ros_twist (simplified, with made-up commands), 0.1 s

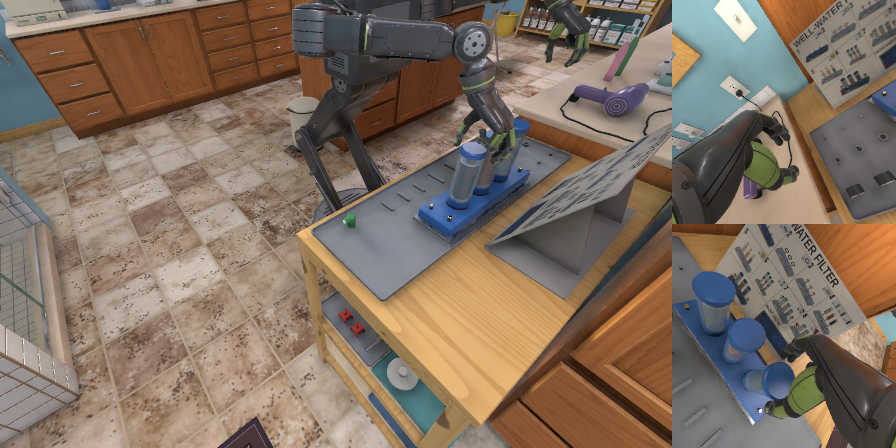R 572 -192 991, -17 -8 -98, 92 35 -18, 72, tips 15 3 125, 24 90 125, 6 90 125, -10 40 66, -22 39 60. L 496 321 1048, 4 0 -100, -100 0 -4, 41, tips 15 -19 124, 23 -74 126, 6 -75 126, -10 -40 66, -22 -39 60. Base. Camera 863 -825 1379, -57 43 -70, 63 77 -3

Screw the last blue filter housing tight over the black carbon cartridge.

right_twist: {linear: {x: 0.004, y: 0.000, z: -0.015}, angular: {x: 0.00, y: 0.00, z: 0.00}}
right_gripper: {position: 0.072}
right_thumb: {thumb_x: 0.000, thumb_y: 0.000, thumb_z: 0.000}
right_index: {index_x: 0.000, index_y: 0.000, index_z: 0.000}
right_middle: {middle_x: 0.000, middle_y: 0.000, middle_z: 0.000}
right_ring: {ring_x: 0.000, ring_y: 0.000, ring_z: 0.000}
right_little: {little_x: 0.000, little_y: 0.000, little_z: 0.000}
left_twist: {linear: {x: 0.000, y: 0.000, z: 0.000}, angular: {x: 0.00, y: 0.00, z: 0.00}}
left_gripper: {position: 0.041}
left_thumb: {thumb_x: 0.000, thumb_y: 0.000, thumb_z: 0.000}
left_index: {index_x: 0.000, index_y: 0.000, index_z: 0.000}
left_middle: {middle_x: 0.000, middle_y: 0.000, middle_z: 0.000}
left_ring: {ring_x: 0.000, ring_y: 0.000, ring_z: 0.000}
left_little: {little_x: 0.000, little_y: 0.000, little_z: 0.000}
cmd_vel: {linear: {x: 0.000, y: 0.000}, angular: {z: 0.00}}
